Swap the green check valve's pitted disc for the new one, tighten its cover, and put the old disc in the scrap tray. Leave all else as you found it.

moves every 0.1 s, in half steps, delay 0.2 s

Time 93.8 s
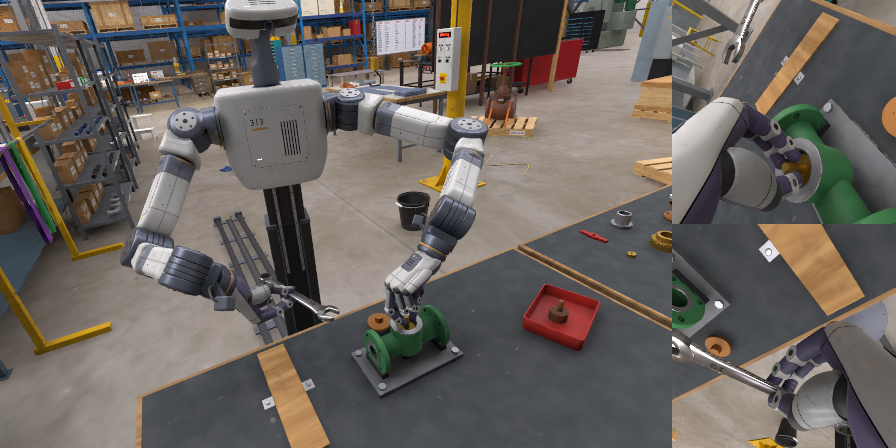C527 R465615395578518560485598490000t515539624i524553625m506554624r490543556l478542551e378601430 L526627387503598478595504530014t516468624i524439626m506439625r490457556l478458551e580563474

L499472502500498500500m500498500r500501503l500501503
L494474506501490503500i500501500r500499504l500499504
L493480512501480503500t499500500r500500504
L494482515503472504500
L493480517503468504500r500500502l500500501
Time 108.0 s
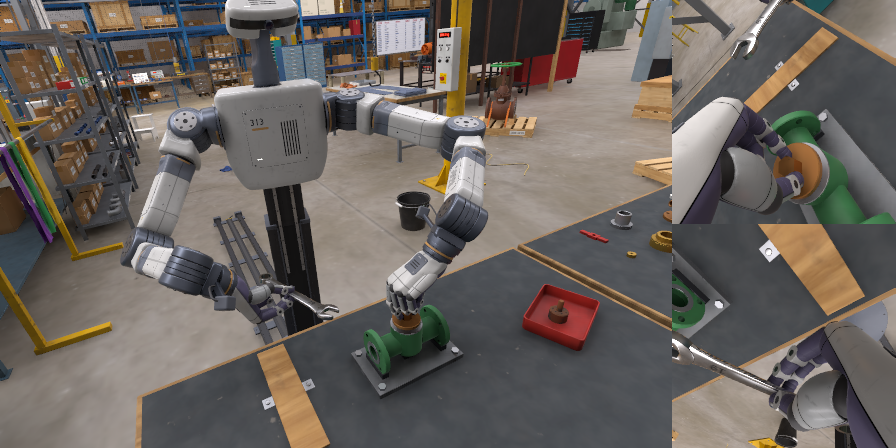C527 R466614396578518560485598490000t514539624i524553625m506554625r490543556l478542551e378601430 L526624386500600499599500514005t517466624i516438625m507455563r490457556l478459551e572561463

L499500502500614500500
L499500502501592498500
L499500502501562498500
L499500502501532498500
Lt498483494
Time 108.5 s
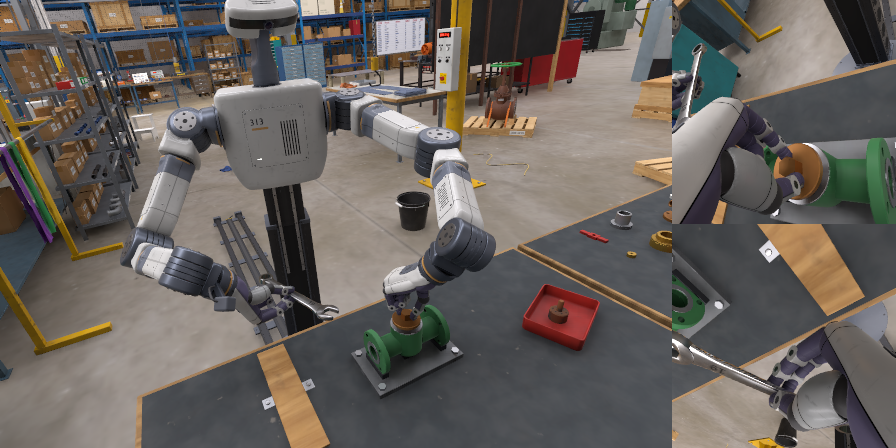C527 R466615395578518560485598490000t514539624i524553625m506554625r490543556l478542551e378601430 L525625386498600499576501435005t517467624i516439625m507455563r490457556l478459551e551561445

hold
hold
L500500500500498496500t499491497i501509497
L500498500500494496500t500499500i500501500
L500498500500480496500t500502500i500498500
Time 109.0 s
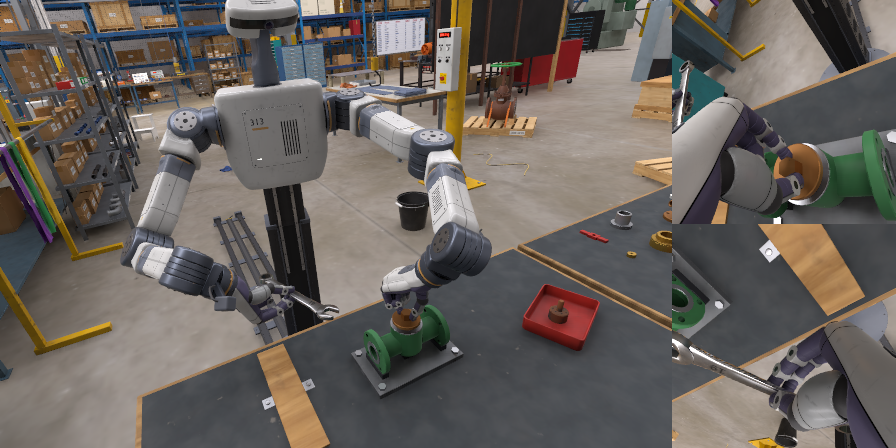C527 R466615395578518560485598490000t514539624i524553625m506554625r490543556l478542551e378601430 L525625386498600500573501432006t517468624i516439625m507455563r490457556l478459551e549561444

L500500500501460498500t500503500i500496500
L500502500500430500500t500503500i500496500e568500547
L502502501500402500500i500499500
L503498502500388500500
L503498504500384500500t501501500i500501500e590494589
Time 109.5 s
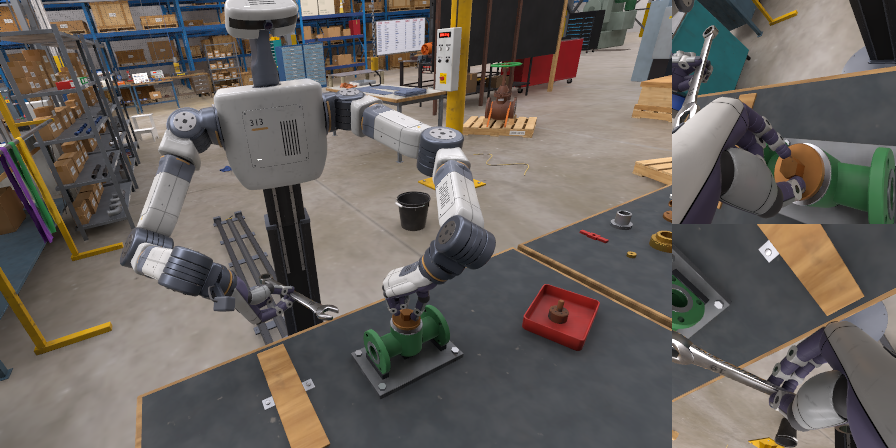C527 R465615395578518560485598490000t514539624i524553625m506554625r490543556l478542551e378601430 L525625386501600500595499469012t516472624i516434625m507455563r490457556l478459551e561561452

L501498503497386501500
L500498500497388501500t500502500m500500501r500501501l500500501e563464572
L500500500497404501500i500499500m500501504r500501502l500501502
Rt509543473m499480488 L500500500497422501500t499502500i500498500m500501505l501502503
L497500501499432502500i500498500m500499504r500501506l501502503e515460515
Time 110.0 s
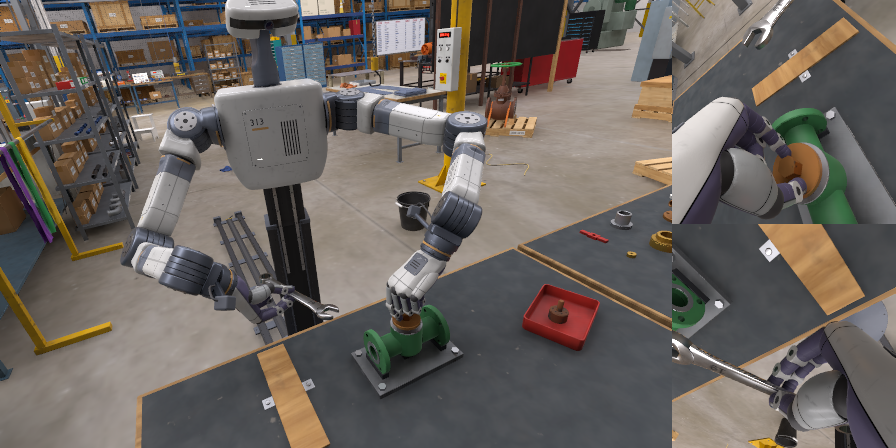C527 R465615396578518560485598490000t514539624i524553625m506554625r490543556l478542551e378601430 L526624386501600501581499559013t517474624i516435625m507456564r490458557l478459552e578556470

L497498501499434502500t499501500i500498501m500499504l501502503e508470507
L499500502500432500500t499500500m500499503e505496507
L499500502500432500500r500500502l500500502
L500500500500430500500i499500500m499500502r500500502l500500502
L501500498500418500500
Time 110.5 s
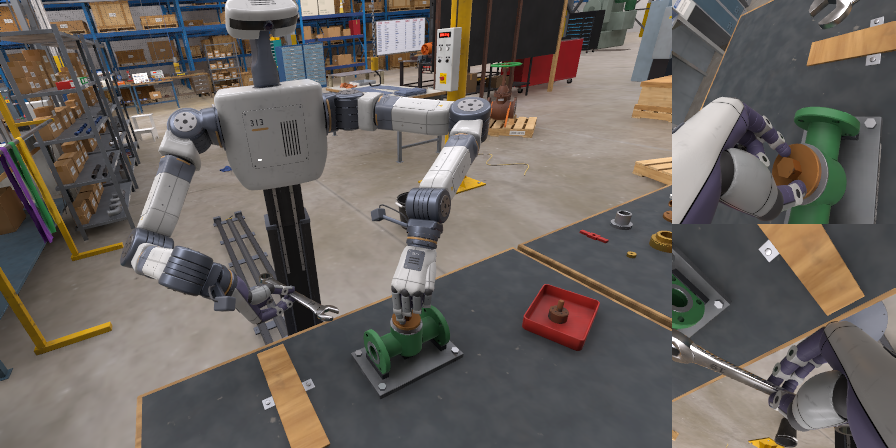C527 R465615396578518560485598490000t514539624i524553625m506554625r490543556l478542551e378601430 L525624386500600501535499594016t516475624i516432626m507455570r490459563l479462556e581552473

L499500497500406500500m500500502r500500502l500500502
L502500497498396499500r500501501
L499500497498390499500i500499500m500500501r500501501l500499501e453526441
L501500498500384500500m500501501
L501500498501384498500e429520426
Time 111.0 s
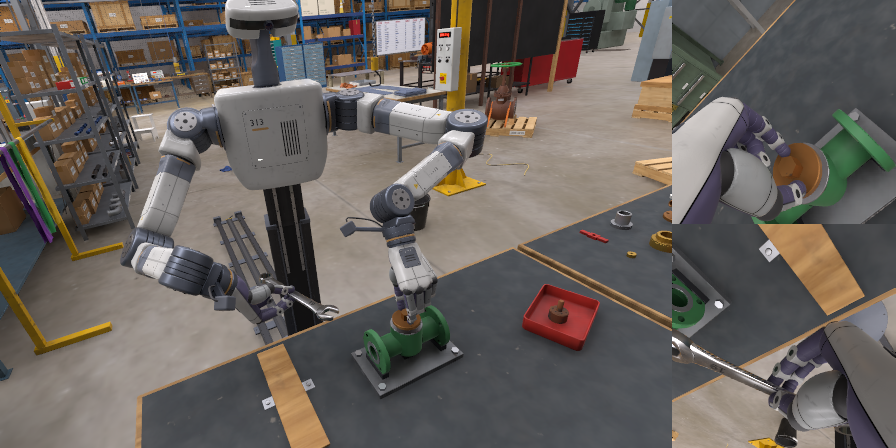C527 R466615396578518560485598490000t514539624i524553625m506554625r490543556l478542551e378601430 L525624386499600500457500590016t515475624i515432626m506455572r490460565l478461559e574559465

L500502500501384498500m500501501
L498500499501384498500m500500501
L499502502503384499500e419504436
L498502503504384500500e422472438
L499500502503400499500e434456447
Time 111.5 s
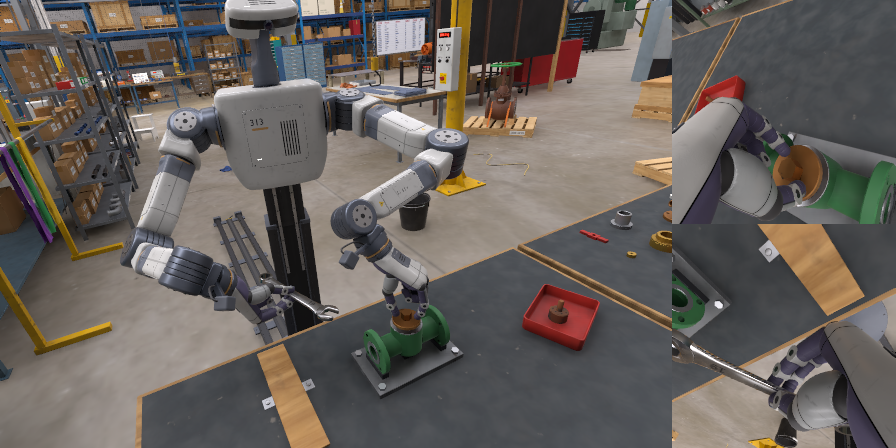C527 R465615396578518560485598490000t514539624i524553625m506554625r490543556l478542551e378601430 L525625386499600499401500512016t515475624i515432625m506456574r490460566l478461559e556564449

L499500502500422500500e452466464
L500498500500452500500
L500498500500478500500
hold
hold
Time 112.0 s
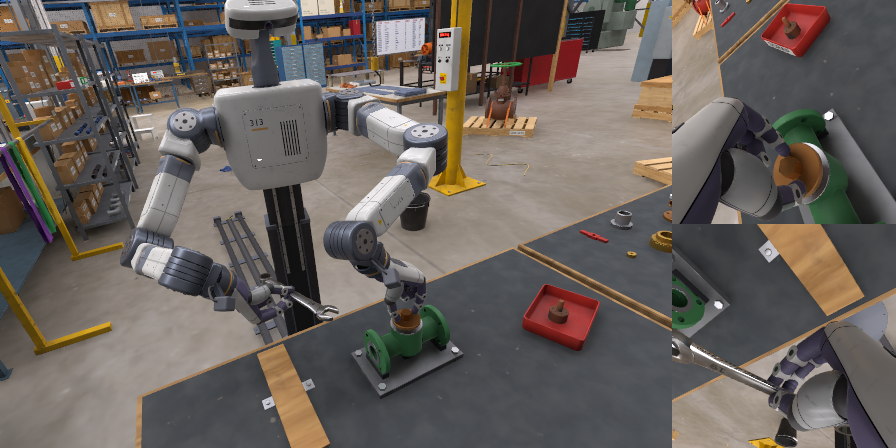C527 R465615395578518560485598490000t514539624i524553625m506554625r490543556l478542551e378601430 L525624386500600500410500456016t515475624i515431626m506456574r490460566l478461559e546558441

hold
L500500500500502500500t500495500i500505500e499488497
L500502500500504500500e499486497
L500500500500504500500t500495500i500506500e499486497
L500500500500504500500t499496500i500506500e499484497
L500500500500504500500t499496500i500506500
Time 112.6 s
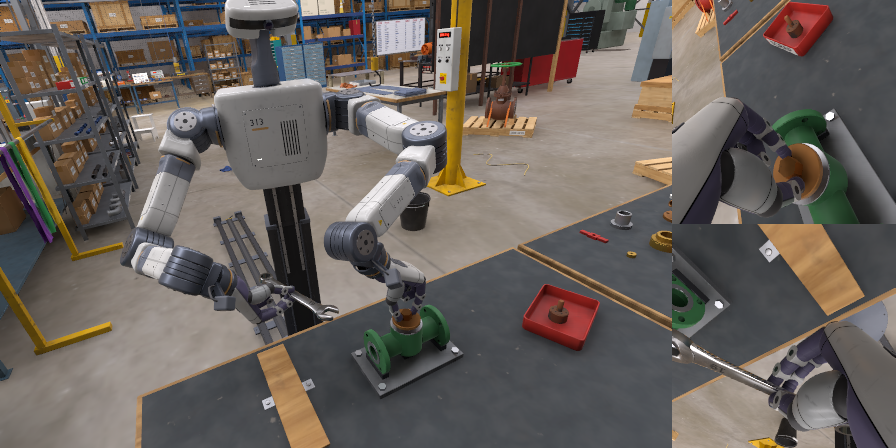C527 R465615395578518560485598490000t514539624i524553625m506554625r490543556l478542551e378601430 L525624386500600500410500457009t516470624i515436626m506456574r490460566l478461559e546556441

L500500500500504500500t500499499i501503499
L500500500502504501500t501493498i502509497m500500499r500500499
L500500500500506500500t502486495i503516494m500500497r500500497l501500497
L500500500500520500500t502482494i503519493
L500500500499540502500m500500497r500500497
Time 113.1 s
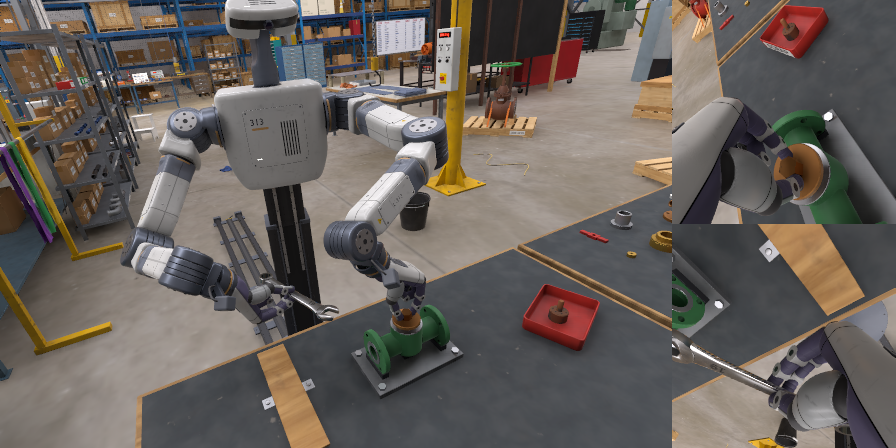C527 R466615396578518560485598490000t514539624i524553625m506554625r490543556l478542551e378601430 L525625386500600500408500461006t516468624i516439626m506456573r490460564l478461558e546554441

L500500500499570502500t501483494m500500497r500500497l501499498
L501500498500596500500m500500497l501499498e554468530
L500500500500610500500m500500497r500500497l500499498
L500500500500614500500
L498500499500614500500t500483494m500500497r500499497l500500498
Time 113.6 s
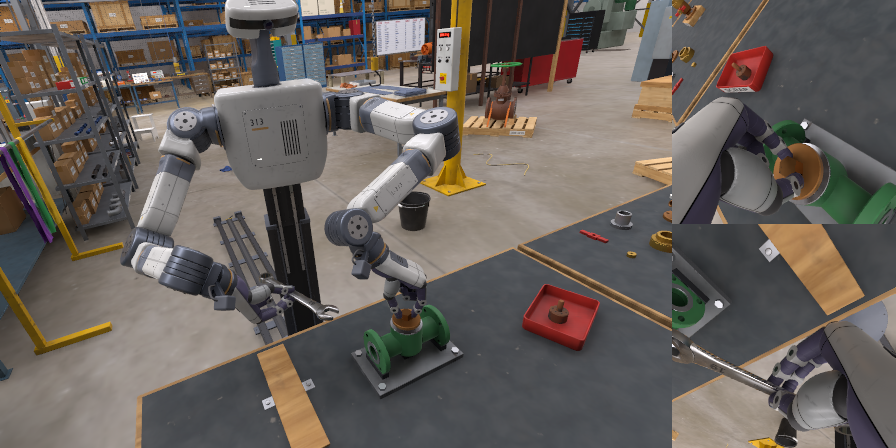C527 R465614396578518560485598490000t514539624i524553625m506554625r490543556l478542551e378601430 L526625386500600500403500523005t517467624i516439625m507456568r490460560l479460554e556549447

L498500499500614500500
L498500499499614502500m500500497l500499498e569484569
L498500499501614503500
L497500501500610500500t499483494m500499498r499499499e547476559
L497500501500602500500
